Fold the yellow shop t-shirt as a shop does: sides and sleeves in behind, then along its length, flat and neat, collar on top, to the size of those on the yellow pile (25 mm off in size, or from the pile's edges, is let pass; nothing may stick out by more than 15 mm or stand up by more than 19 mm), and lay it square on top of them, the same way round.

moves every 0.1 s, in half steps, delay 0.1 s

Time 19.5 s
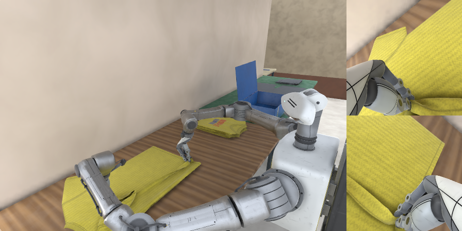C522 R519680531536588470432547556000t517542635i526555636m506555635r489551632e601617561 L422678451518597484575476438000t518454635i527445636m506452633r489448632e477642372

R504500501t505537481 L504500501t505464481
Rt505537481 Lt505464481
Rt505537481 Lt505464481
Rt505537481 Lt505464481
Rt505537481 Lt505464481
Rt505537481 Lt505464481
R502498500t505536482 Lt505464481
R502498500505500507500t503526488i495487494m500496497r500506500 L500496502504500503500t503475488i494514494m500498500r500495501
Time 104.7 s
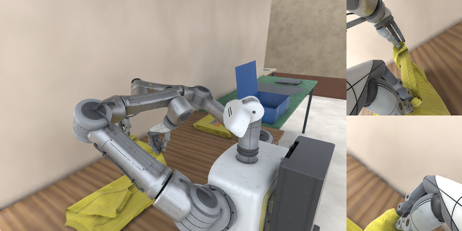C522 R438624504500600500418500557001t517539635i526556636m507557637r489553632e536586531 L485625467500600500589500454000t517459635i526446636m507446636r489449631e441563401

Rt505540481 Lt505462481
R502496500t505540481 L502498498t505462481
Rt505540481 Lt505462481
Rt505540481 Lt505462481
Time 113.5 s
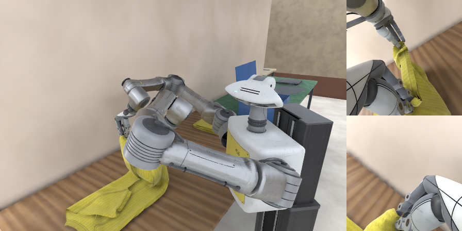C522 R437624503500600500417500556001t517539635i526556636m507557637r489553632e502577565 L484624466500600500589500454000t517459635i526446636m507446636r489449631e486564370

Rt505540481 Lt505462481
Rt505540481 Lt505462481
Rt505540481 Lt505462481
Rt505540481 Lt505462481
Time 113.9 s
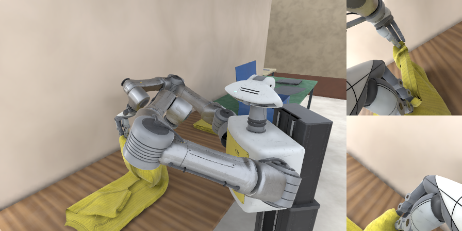C522 R437624504500600500417500556001t517539635i526556636m507557637r489553632e502577565 L484625466500600500589500454000t517459635i526446636m507446636r489449631e486565370

Rt505540481 Lt505462481
Rt505540481 Lt505462481
Rt505540481 Lt505462481
Rt505540481 Lt505462481
Rt505540481 Lt505462481
Rt505540481 Lt505462481
Rt505540481 Lt505462481
Rt505540481 Lt505462481
R496502489t505540481 L496502489t505462481
R487506480500498500500t505540481 L487506478500498500500t505462481
R473514466t505540481 L475514462t505462481
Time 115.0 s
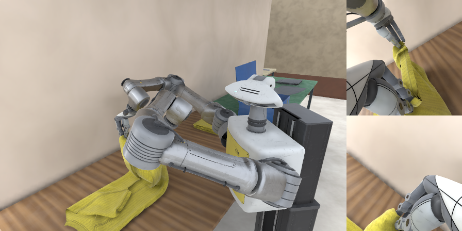C522 R437625503500600500417500556001t517539635i526556636m507557637r489553632e501577564 L484625466500600499589500454000t517459635i526446636m507446636r489449631e486565370

R464520456500496500500t505540481 L469518451500496500500t505462481
R459526449500494500500t505540481 L464524444500496500500t505462481
R459528449502494502500t505540481 L462528444500496500500t505462481
R459530449502496502500t505540481 L462530444500496500500t505462481
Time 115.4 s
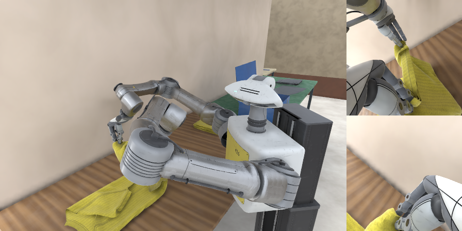C522 R429629494501600500416501554001t517539635i526556636m507557637r489553632e493580557 L477629457500600500590500457000t517459635i526446636m507446636r489449631e486569360

R461532450500496502500t505540481 L464532444500496500500t505462481
R461534450500496502500t505540481 L466534446502496500500t505462481
R463538452500496502500t505540481 L465538448500496500500t505462481
R464540454500496502500t505540481 L465542448500496500500t505462481
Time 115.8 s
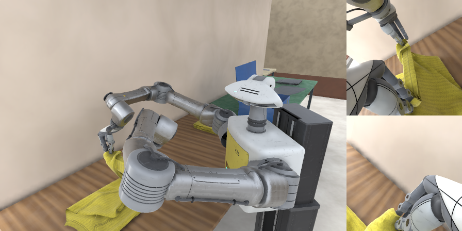C522 R420637484500600500414500551001t516539635i526556636m507557637r489553632e483584547 L468636445500600500591500460000t517459635i526446636m507446636r489449631e487576348

R464542456500496502500t505540481 L465544450500496500500t505462481
R464544456t505540481 L467546453500496500500t505462481
R464546456500498502500t505540481 L467548453500496502500t505462481
R464546456500496502500t505540481 L467548453500496502500t505462481
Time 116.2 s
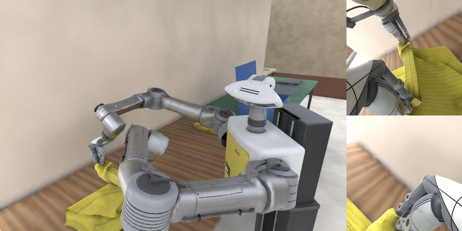C522 R412646474500600500413500549001t516539635i526556636m507557637r489553632e476589538 L460646435500600500593500462000t517459635i526446636m507446636r489449631e489583338

R464544456t505540481 L467546453500496500500t505462481
R464542456500496502500t505540481 L467546453t505462481
R464544456500494502500t505540481 L465544452t505462481
R466542456500494502500t505540481 L466544455t505462481
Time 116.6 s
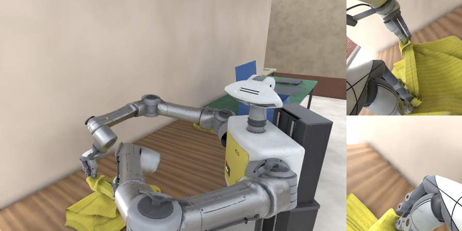C522 R404657464501600500412500547001t516539635i526556636m507557637r489553632e471595527 L452657424500600500594500465000t517459635i526446636m507446636r489449631e492590330

R467538461500494502500t505540481 L468540457t505462481
R474530470t505540481 L475532466t505462481
R483520479t505540481 L483522477t505462481
R491508491500498502500t505540481 L494510489t505462481
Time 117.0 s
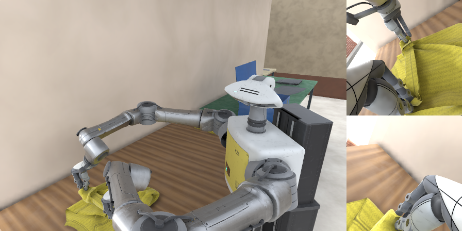C522 R397665456501600500410501544001t516539635i526556636m507557637r489552632e467601517 L445665416500600500594500465000t517459635i526446636m507446636r489449631e494596325

R498500500t505540481 Lt505462481
Rt505540481 Lt505462481
Rt505540481 Lt505462481
Rt505540481 Lt505462481
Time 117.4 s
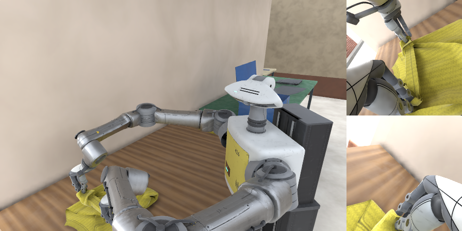C522 R395667454500600500410500543001t516539635i526556636m507557637r489552632e467602515 L444667414500600500594500465000t517459635i526446636m507446636r489449631e495597324

Rt505540481 Lt505462481
Rt505540481 Lt505462481
Rt505540481 Lt505462481
Rt505540481 Lt505462481
Rt505540481 Lt505462481
Rt505540481 Lt505462481
Rt505540481 Lt505462481
Rt505540481 Lt505462481
Rt505540481 Lt505462481
Rt505540481 Lt505462481
Rt505540481 Lt505462481
Rt505540481 Lt505462481
Rt505540481 Lt505462481
Rt505540481 Lt505462481
Rt505540481 Lt505462481
Rt505540481 Lt505462481
Rt505540481 Lt505462481
Rt505540481 Lt505462481
Rt505540481 Lt505462481
Rt505540481 Lt505462481
Rt505540481 Lt505462481
Rt505540481 Lt505462481
Rt505540481 Lt505462481
Rt505540481 Lt505462481
Rt505540481 Lt505462481
Rt505540481 Lt505462481
Rt505540481 Lt505462481
Rt505540481 Lt505462481
Rt505540481 Lt505462481
Rt505540481 Lt505462481
Rt505540481 Lt505462481
Rt505540481 Lt505462481
Rt505540481 Lt505462481
Rt505540481 Lt505462481
Rt505540481 Lt505462481
Rt505540481 Lt505462481
Rt505540481 Lt505462481
Rt505540481 Lt505462481
Rt505540481 Lt505462481
Rt505540481 Lt505462481
Rt505540481 Lt505462481
Rt505540481 Lt505462481
Rt505540481 Lt505462481
Rt505540481 Lt505462481
Rt505540481 Lt505462481
Rt505540481 Lt505462481
Rt505540481 Lt505462481
Rt505540481 Lt505462481
Rt505540481 Lt505462481
Rt505540481 Lt505462481
Rt505540481 Lt505462481
Rt505540481 Lt505462481
Rt505540481 Lt505462481
Rt505540481 Lt505462481
Rt505540481 Lt505462481
R500498500502500500500t505540481 L498500498505500495500t505462481
R499502496505500497500t505540481 L489504492512500488500t505462481
R497504493507500495500t505540481 L484508485518500485500t505462481
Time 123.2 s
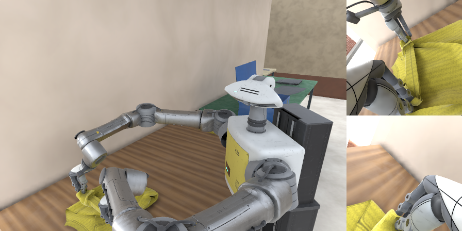C522 R395667454500600501410500543001t516539635i526556636m507557637r489552632e467602515 L443667414503600503594498465000t517459635i526446636m507446636r489449631e495598323

R495506493507500495500t505540481 L484510483521500483500t505462481
R495506491507500495500t505540481 L484508485523500483500t505462482
R495506491507500495500t505540481 L484508487523500481500t505462482
R493508493507500495500t505540481 L484510487521500481500t505462482
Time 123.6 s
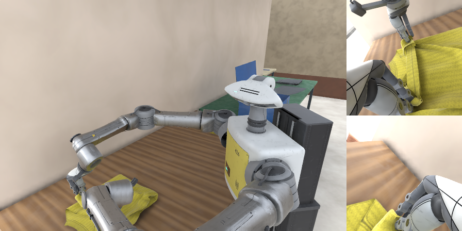C522 R394669452505600506410502544001t516539635i526556636m507557637r489552632e466603509 L440669411514598516593493464000t517459635i526446636m507446636r489449631e498604318

R493508493507500495500t505540481 L484510487521500483500t505462481
R493510491507498493500t505540481 L486508488523500483500t505462481
R493510491507498495500t505540481 L488510486523500483500t505462481
R493512491507500495500t505540481 L488510488523500483500t505462481
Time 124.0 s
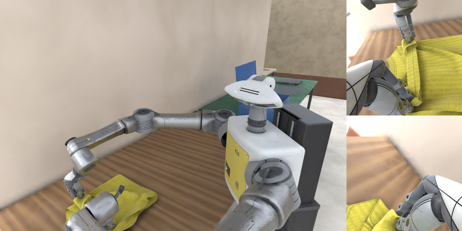C522 R392672450510599511410504543001t516539635i526556636m507557637r489552632e465604502 L437672408528590532591485462000t517458635i526446636m507446637r489449631e501613316

R493512491507500495500t505540481 L487510490521500483500t505462481
R495508493505500497500t505540481 L491508493516500488500t505462481
Rt505540481 Lt505462481
Rt505540481 L502498502502500498500t505462481
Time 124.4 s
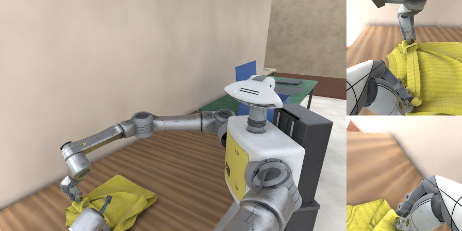C522 R390674448514598516410506544001t516539635i526556636m507557637r489552632e465606495 L434674406537582544590481460000t517458635i526446636m507446637r489449631e502622315

Rt505540481 Lt505462481
Rt505540481 Lt505462481
Rt505540481 L502498500t505462481
Rt505540481 Lt505462481
Rt505540481 Lt505462481
Rt505540481 Lt505462481
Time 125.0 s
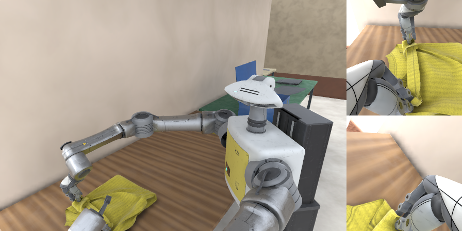C522 R390674448513598515410505544001t516539635i526556636m507557637r489552632e465606495 L435674406537582544590480460000t517458635i526446636m507446637r489449631e502623315

R502498502t505536483i494482491m498488493r500501499 Lt504466483i494519491m498511493r500498500
R500498502t501517493i497497497m499501497r500511501 L502498500t501485493i497503498m499498498r500488502
R498498500t498494498i498516500m500515499r500521500 L500496498t498511499i500482501m500485499r500476501
Rt497482499i500524501m501519500r500523501 L501496496t496522500i501477499m501472501r500474500
R500496500t496478500i499522499m500516499r500514499 Lt496526500i499477498m500477499
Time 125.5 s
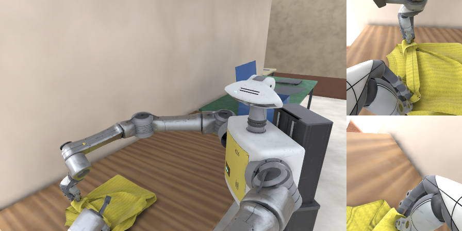C522 R390674448513598515410505544010t517538633i525564636m506566636r489568633e465606494 L434674406537582544590480460007t517460633i525436636m507437636r489431633e502623315

R500496500t498485500i499512499m500511499r500509499 L502498498t498514500i499487499m500488499r500492499
R498496500t499496500i499503499 L500496498i499496500
Rm500502500 L501496496t500499500m500501500
R500498502 Li500501500
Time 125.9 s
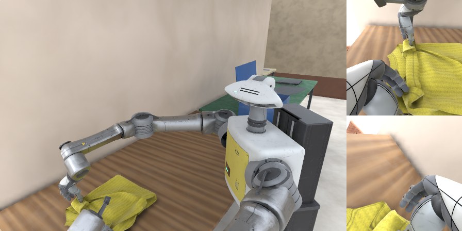C522 R389674448513598515410505544044t514520634i525581635m507580635r489580632e465606493 L434674405537582544590480460045t514480634i525419635m507419635r489419631e503623315

R498496502 L502498498
R498496500 L500496498
L501496496
R498494498 L499494496498500502500
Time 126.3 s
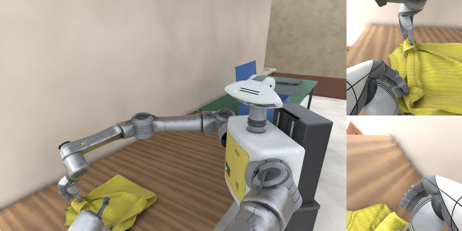C522 R388673448513598515410505544043t514521634i525580635m507580635r489581632e465606492 L434673404537582544590480460043t514479634i525420635m507420635r489419631e503623315

R493488493498500502500 L495492493495500505500
R490482486493500505500 L490484488491500509500
R489472482491500509500 L487476482486500512500
R490462486488498510500 L486466484482500513500e491452503
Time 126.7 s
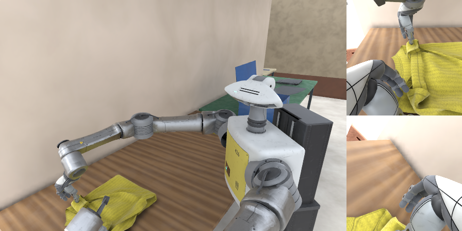C522 R386671445511599513410505544043t514521634i525580635m507580635r489581632e465606490 L432671401534585540590483461043t514479634i525420635m507420635r489419631e503621314

R497456493491496509500 L493460491480498515500
R504454501491494509500 L500454500480496515500
R510450503491494507500 L505450507480494515500
R513450506491494505500 L507448509480492515500
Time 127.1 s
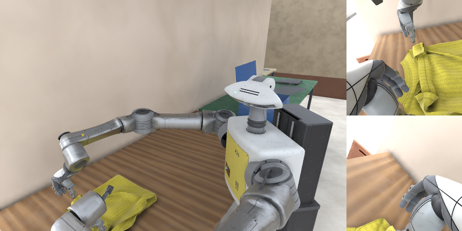C522 R385662443504600506409502540043t514521634i525580635m507580635r489581632e465602495 L430663399523593528593487465043t514479634i525420635m507420635r489419631e502609314

R515450510493494505500 L508446511480492513500
R514456512493494505500 L508448513482494511500
R515466510495494503500 L508460513487496508500
R511480508 L507474509491498505500
